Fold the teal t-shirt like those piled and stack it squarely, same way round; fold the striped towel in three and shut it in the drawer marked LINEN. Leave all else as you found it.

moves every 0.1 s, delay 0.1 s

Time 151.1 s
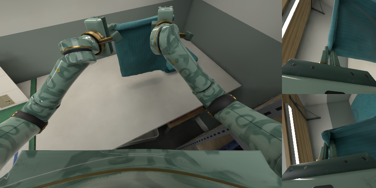C558 R524559380510517598506598482007e569587292 L475559365528518594506598480007e410590280 E500558

hold
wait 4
Re489508494
Re475516486
R500500499e467518482
Re465516482 L499500498
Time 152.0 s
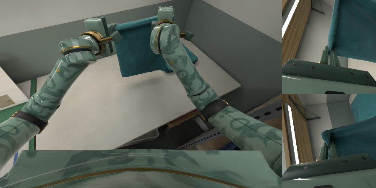C558 R524559380510518598506598482007e564590289 L475559365528518594506598480007e410590280 E500558

R500500499e466513483
Re478507489
R501500500
hold
hold
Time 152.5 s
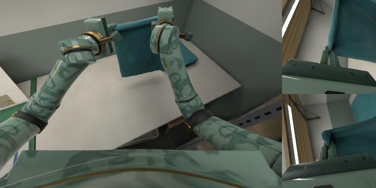C558 R524559380510517598506598482007e551595282 L475559365528518594506598480007e410590279 E500558

hold
R500499499
hold
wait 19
B502498501
B507494504
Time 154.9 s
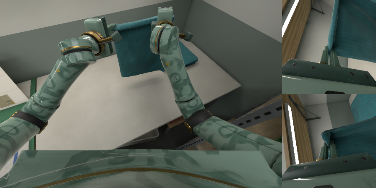C558 R524559380510517598506598482007e552595282 L475559365528518594506598480007e410590280 E500558

B513490508
B518486511
B521483513
B523481514
B523481514
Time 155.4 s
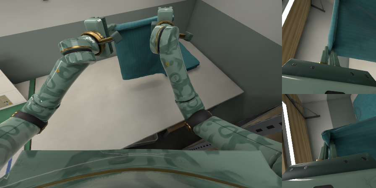C558 R524559380510517598506598482007e551595280 L475559365528518594506598480007e409590279 E500558

B521482512
B517485510
B513490508
B507495504
hold
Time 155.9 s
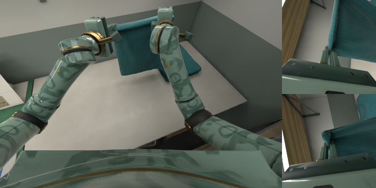C558 R524559380510517598506598482007e551595281 L475559365528518594506598480007e410590279 E500558

hold
hold
hold
hold
hold
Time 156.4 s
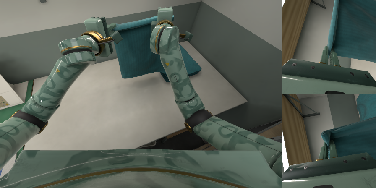C558 R524559380510517598506598482007e551595282 L475559365528518594506598480007e410590279 E500558

R500499499500500500500 L500499499
hold
hold
hold
hold
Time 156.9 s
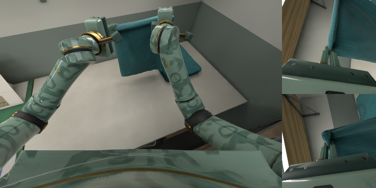C558 R524559380510518598506598482007e551595282 L475559365528518594506598480007e410590279 E500558

hold
hold
hold
hold
hold
